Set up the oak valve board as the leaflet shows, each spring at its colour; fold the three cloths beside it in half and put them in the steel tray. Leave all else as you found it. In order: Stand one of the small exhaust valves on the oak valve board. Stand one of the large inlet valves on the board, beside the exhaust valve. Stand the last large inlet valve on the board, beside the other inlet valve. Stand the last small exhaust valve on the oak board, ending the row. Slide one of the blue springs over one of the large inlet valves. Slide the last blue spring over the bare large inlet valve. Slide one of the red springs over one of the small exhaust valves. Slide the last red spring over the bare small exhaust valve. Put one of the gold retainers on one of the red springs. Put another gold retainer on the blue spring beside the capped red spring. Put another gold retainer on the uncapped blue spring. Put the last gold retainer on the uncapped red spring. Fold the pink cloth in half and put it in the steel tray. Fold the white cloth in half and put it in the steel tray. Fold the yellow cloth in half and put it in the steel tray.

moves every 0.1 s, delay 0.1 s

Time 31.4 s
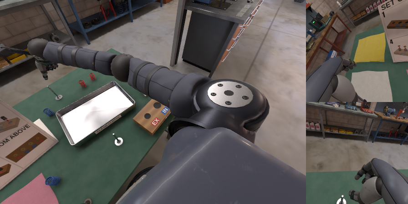C555 R365608359464592483454498589015t515525624i515568626m507543574r490540566l479539559e473572328 L348586171500600500600500491096t515512623i521394624m504394625r487393622l472396602e429544111 E450555

R495499486501497496500
R497499491500498498500
hold
hold
hold
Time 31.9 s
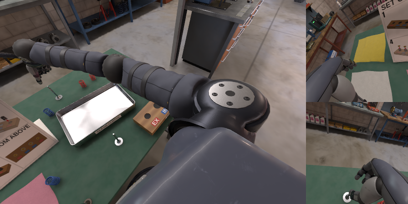C555 R363608353470594483450500587015t515525624i515568626m507543574r490540566l479539559e470570326 L348586171500600500600500491096t515512623i521394624m504394625r487393622l472396602e429544111 E450555

R500500500
Rt500504500i500496500
R500504500t501505499i501494499m500500499r500500499
R500509500t500503500i500496500m499500500r500501500
R501514500t500503499i500496499
R501517500t500500501i500501500
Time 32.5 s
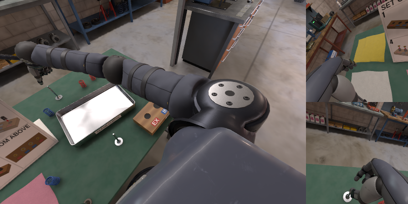C555 R364612353470594483450500587008t515530624i515563625m506543574r490541566l479539559e470572325 L348586171500600500600500491096t515512623i521394624m504394625r487393622l472396602e429544111 E450555

R501518501500500499500i500501500
R500519500t500499500
R500519500
R501518500
R501514500
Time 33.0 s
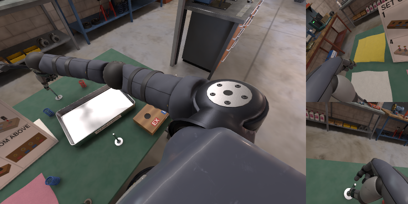C555 R364622353471594483450500587009t515529624i515564625m506543574r490541566l479539559e470576323 L348586171500600500600500491096t515512623i521394624m504394625r487393622l472396602e429544111 E450555

R501510500
R500504500
hold
hold
hold
Rt500504500i500495500
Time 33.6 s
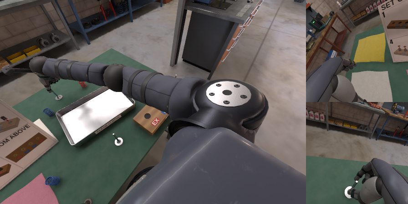C555 R364624353471594483450500587009t515529624i515564625m506543574r490541566l479539559e470577323 L348586171500600500600500491096t515512623i521394624m504394625r487393622l472396602e429544111 E450555

hold
Rt500504500i500495500
Rt500503500i501495500
Rt500503500i501495500
Rt500503500i501495500
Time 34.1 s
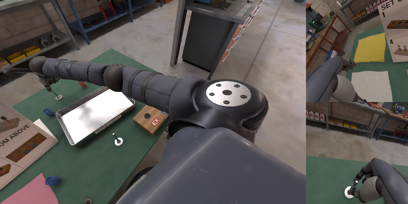C555 R364624353471594483450500587001t515534624i516557626m506543574r490541566l479539559e470577323 L348586171500600500600500491096t515512623i521394624m504394625r487393622l472396602e429544111 E450555

R500500500500499500500t499503500i500494500
Rt500504500
Rt500501500i500496499
Rt501505498i501493497m501500498r500500498l500500498
Rm501500497r500500497
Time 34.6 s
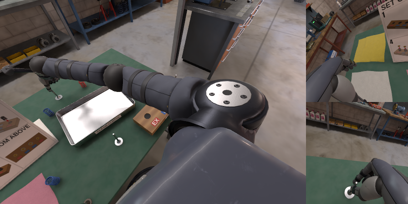C555 R364624353471594483449500586000t515535624i516553626m506543573r490541565l479539558e470577323 L348586171500600500600500491096t515512623i521394624m504394625r487393622l472396602e429544111 E450555

Rt501509498i501492498l501500497
Rm500500497r500500497
Rm500500497r500500497l501501498
Ri502491497m500500497l500500498
Rm500500497r500500497l500500498
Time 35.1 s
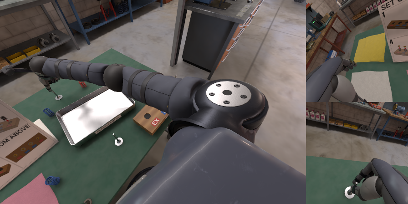C555 R364624353471594483449500586000t515536625i517553626m507543568r490540561l479540555e470577323 L348586171500600500600500491096t515512623i521394624m504394625r487393622l472396602e429544111 E450555

Rm500500497l500501498
Ri501492497r500501498
Rt501506498i500494498m500501499
Rt501505498i500495498m500501500r500501500
Rm500501501l500500501
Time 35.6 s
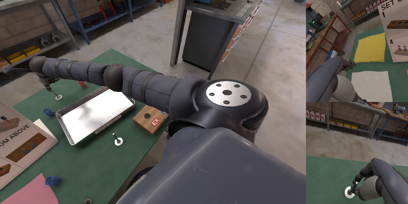C555 R364624353471594483449500586000t515536624i516554626m507544566r490541559l479541553e470577323 L348586171500600500600500491096t515512623i521394624m504394625r487393622l472396602e429544111 E450555

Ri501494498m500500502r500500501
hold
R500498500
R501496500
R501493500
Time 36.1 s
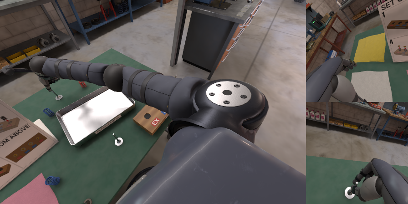C555 R364624353471594483449501586000t515536624i516554626m507544568r490541560l478541554e470577323 L348586171500600500600500491096t515512623i521394624m504394625r487393622l472396602e429544111 E450555

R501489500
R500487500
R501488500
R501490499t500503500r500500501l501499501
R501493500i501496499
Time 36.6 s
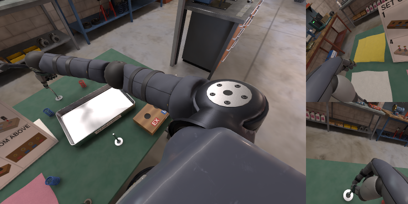C555 R364618353471594483449500586000t516539624i517550625m507544568r490541560l478540554e471575325 L348586171500600500600500491096t515512623i521394624m504394625r487393622l472396602e429544111 E450555

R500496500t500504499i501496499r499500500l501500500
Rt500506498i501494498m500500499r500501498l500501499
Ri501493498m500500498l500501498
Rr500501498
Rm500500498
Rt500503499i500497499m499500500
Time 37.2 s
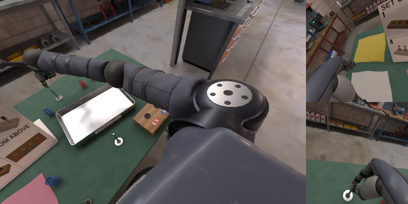C555 R364617353471594483449500586000t515539624i517550625m507544566r490542558l479541553e470575325 L348586171500600500600500491096t515512623i521394624m504394625r487393622l472396602e429544111 E450555

Rt500497500i499505500m500500504r500500502l500500502
Rt500490500i498517501m500499507r500498506l501498506
Rt500490500i498515500m500499507
Rm500500505r500499504l500499504
Rr500500502
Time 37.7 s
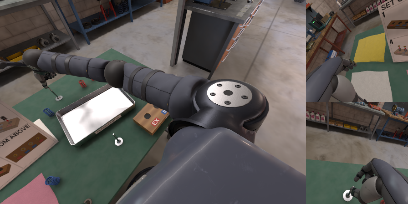C555 R364617353471594483449500586009t515529624i515564625m506543573r490540564l479539559e470575325 L348586171500600500600500491096t515512623i521394624m504394625r487393622l472396602e429544111 E450555

Rr500500502l500500501
hold
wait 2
R501502499
R502505498
R502508499500501500500
